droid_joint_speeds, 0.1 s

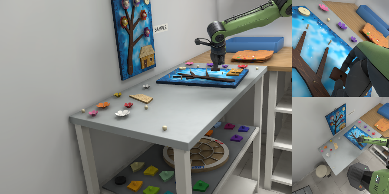R joints -23 38 101 -90 112, 260 -476 47, 0 -2 -100, -18 -98 2, 10, tips 18 29 107, 18 63 109, 7 45 63, -10 42 56. Torso joints 844. Base. Camera 374 833 379, 17 -93 -32, -99 -14 -10

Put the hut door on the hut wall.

[0.00, 0.00, 0.00, 0.00, 0.00, 1.00, 0.000, 0.000, 0.000, 0.000, 0.000, 0.000, 0.000, 0.000, 0.000, 0.000, 0.000, 0.000, 0.000, 0.000, 0.000, -0.46]
